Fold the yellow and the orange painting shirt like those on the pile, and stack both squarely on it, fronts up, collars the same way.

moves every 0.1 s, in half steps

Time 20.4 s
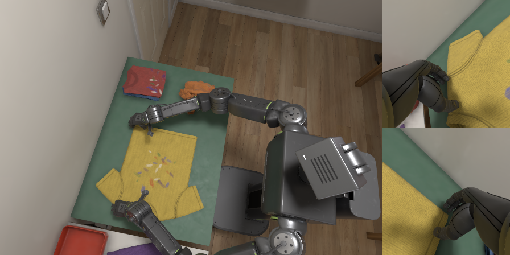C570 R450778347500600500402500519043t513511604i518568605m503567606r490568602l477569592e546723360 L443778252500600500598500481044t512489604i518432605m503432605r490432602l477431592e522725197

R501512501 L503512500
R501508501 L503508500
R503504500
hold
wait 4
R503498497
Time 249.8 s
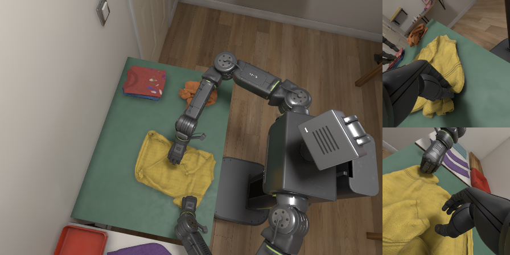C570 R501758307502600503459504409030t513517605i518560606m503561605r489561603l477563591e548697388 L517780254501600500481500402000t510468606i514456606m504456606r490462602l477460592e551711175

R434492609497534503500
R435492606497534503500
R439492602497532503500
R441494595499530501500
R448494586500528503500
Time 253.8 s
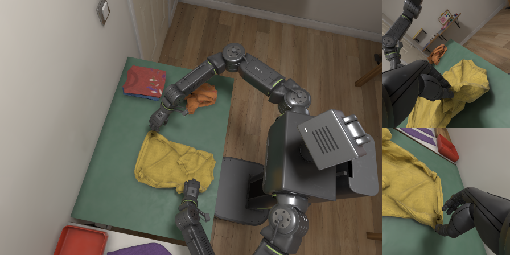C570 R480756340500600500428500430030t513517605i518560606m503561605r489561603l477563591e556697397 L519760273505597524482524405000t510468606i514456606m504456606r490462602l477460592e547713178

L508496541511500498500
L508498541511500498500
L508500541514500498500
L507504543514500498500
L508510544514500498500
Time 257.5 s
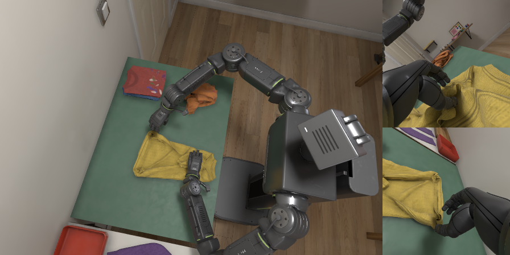C570 R479756340500600500428500430030t513517605i518560606m503561605r489561603l477563591e556696397 L525778308508590544483545412032t513483605i518438605m504438605r489438602l477436592e540735201

L506496527490500501500
L506498522489500502500
L505496517489500502500
L504486510489500502500
L501472504489500502500
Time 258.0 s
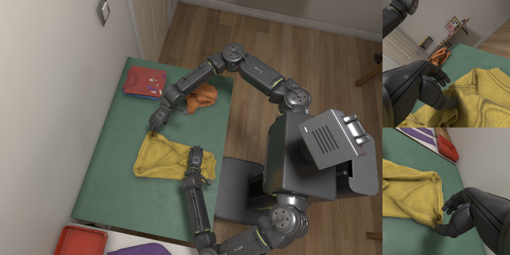C570 R479756340500600500428500430030t513517605i518560606m503561605r489561603l477563591e556696397 L526777312507593536483537409032t513483605i518438605m504438605r489438602l477436592e536733205

L497454497487498504500
L495438494484498504500
L492428491484498504500
L489426491484498504500
L488436490486496502500
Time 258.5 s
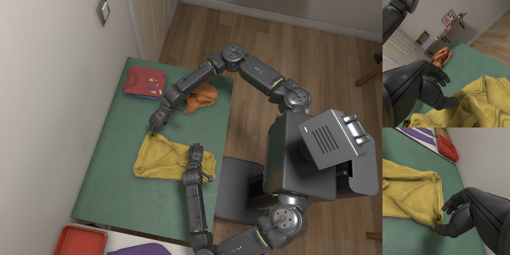C570 R479756340500600500428500430030t513517605i518560606m503561605r489561603l477563591e556696397 L524765311505596526483527405032t513483605i518438605m504438605r489438602l477436592e530727205

L486448488486496502500
L482466484487494501500
R500500500 L474478478489492502500
R499502501 L462486470490490501500e492472488
R499504501500498500500 L449490462490488501500
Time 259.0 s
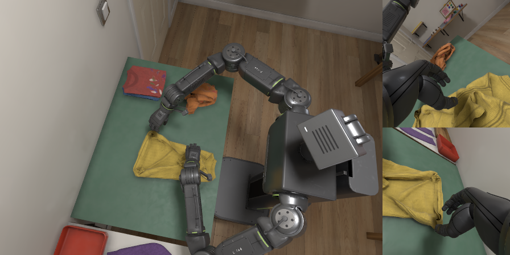C570 R479756340500600500428500430030t513517605i518560606m503561605r489561603l477563591e556697397 L519758307502598518487518402032t513483605i518438605m504438605r489438602l477436592e527721204

R496504501 L438492456492486500500
R496506501501498501500 L430494450493486501500
R494508503501498501500 L422494447493484501500
R494508503500496500500 L417494445493482501500
R493508504500496500500 L413494447493482501500
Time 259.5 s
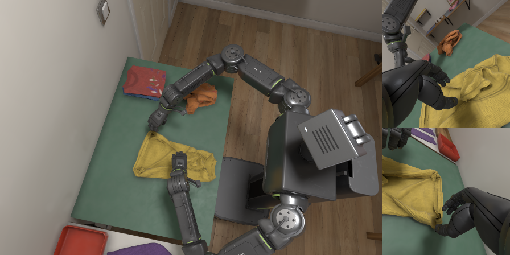C570 R478758341500600500429500429030t513517605i518560606m503561605r489561603l477563591e555698396 L504756296501599512498512401032t513483605i518438605m504438605r489438602l477436592e528716199

R493510504 L413496447493482501500
R491510505500498500500 L414496451493482501500
R491510505500496500500 L418496458493482501500
R493508504 L425498466493482501500
R493510504501496501500 L430498474494484500500
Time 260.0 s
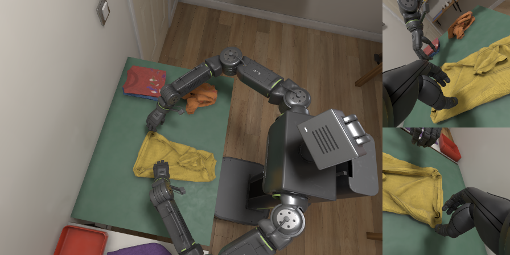C570 R475760342500600500431500427030t513517605i518560606m503561605r489561603l477563591e554700394 L485756286500600507511507401032t513483605i518438605m504438605r489438602l477436592e527713198

R493510504500496500500 L436502483494486500500
R494510505500496500500 L438506489494488500500
R494512505500496500500 L439514493494488500500
R493512507500494500500 L439522496494488500500
R491514505499494501500 L441528497496488501500e478498539
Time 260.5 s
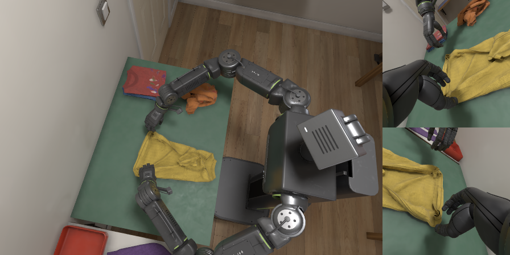C570 R474763343500600500434500425030t513517605i518560606m503561605r489561603l477563591e553702393 L471758284500600503521503402032t513483605i518438605m504438605r489438602l477436592e524713204

R491514505499494501500 L443530498496488501500e480502540
R493512504501494501500 L449530498496488501500
R496510504 L457528501496490501500
R497508503500496500500 L467522500
L477516499499496501500
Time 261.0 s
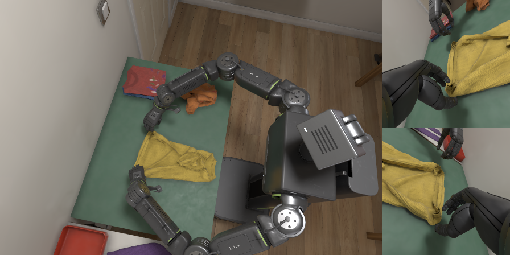C570 R472766344500600500437500423030t513517605i518560606m503561605r489561603l477563591e552704391 L460765284500600500528500404032t513483605i518438605m504438605r489438602l477436592e520714212

R500502500 L489508500
hold
hold
R503498500
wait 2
R501498499501502501500t500499500i500501500m500501500r500501500l500501500 L501498501500496500500t500501500i500499500m500499500r500499500l500499500
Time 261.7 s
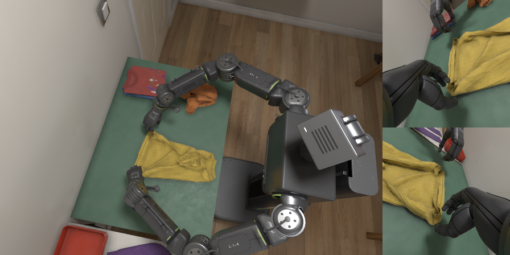C570 R471766344500600500437500422030t513517605i518560606m503561605r489561603l477563591e552705390 L459766283500600500529500404032t513483605i518438605m504438605r489438602l477436592e520715213

R501498499500506500500e494492497 L500498503500494500500
R500500497500510500500 L500500506500488500500
R497500497500516500500 L500500508500484500500
R496502496500522500500 L498502510500478500500
R495502494500526500500 L497502511500474500500
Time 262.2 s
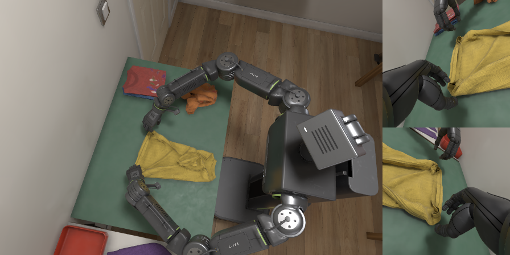C570 R471766344500600500431500428032t513517605i518561606m503562605r489562603l477564591e551703391 L458766285500600500537500407034t513484605i518437605m504437605r489437602l477435592e520715213

R495502491500530500500 L495502513500468500500
R495504491501534501500 L495504515500466500500
R493504490501536501500 L494504517501464501500
R492504491500538500500 L495504518500462503500
R492506491499538501500 L495506518499462501500
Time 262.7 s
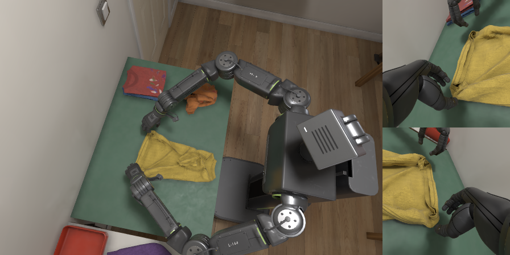C570 R469768342500600500415500447032t513517605i518561606m503562605r489562603l477564591e550700390 L456767288500600500559500419034t513484605i518437605m504437605r489437602l477435592e520715214

R493506493499538501500 L495506518500462500500
R493506493500538500500e489494485 L494506517500464500500
R495506491500536500500 L495506515501464501500
R493508493500534500500 L497508514500468500500
R495508491501530501500 L497508511500470500500
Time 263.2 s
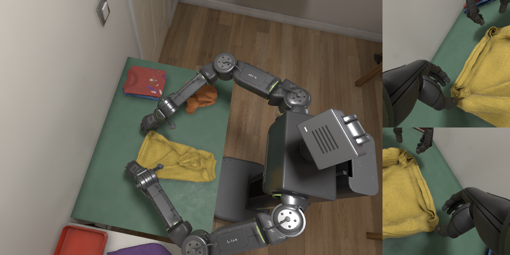C570 R467769341500600500404500471032t513517605i518561606m503562605r489562603l477564591e548700387 L455769291500600500578500438034t513484605i518437605m504437605r489437602l477435592e519716218

R496508493501524501500 L497508511500476500500
R497508494500518500500 L498508507499480501500
R500510497500514500500 L500512506499486501500
R500514497500512500500 L501514504500488500500
R502518496500510500500 L501518504500490500500
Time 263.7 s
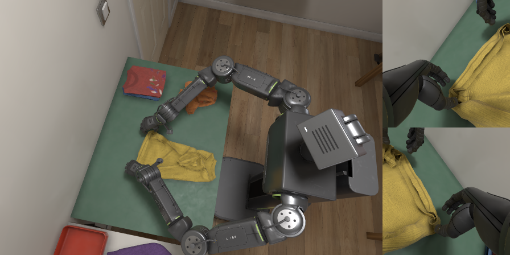C570 R466772340500600500401500485032t513517605i518561606m503562605r489562603l477564591e547702385 L454772293500600500586500450034t513484605i518437605m504437605r489437602l477435592e519718221

R502522496500508500500 L501522501501492501500e500506511
R501524499500508500500 L501526501501494501500
R501526499 L501526501500494500500
R501526499500506500500 L501524501500494500500
R501522499 L501522501
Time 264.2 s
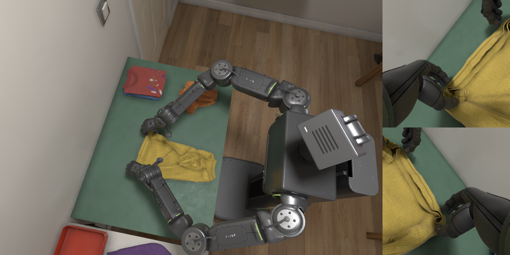C570 R466777339500600500400500491032t513517605i518561606m503562605r489562603l477564591e546706383 L454777294500600500589500454034t513484605i518437605m504437605r489437602l477435592e520720223

R503516497501504501500 L503518500500496500500
R503512497 L503512500
hold
hold
hold
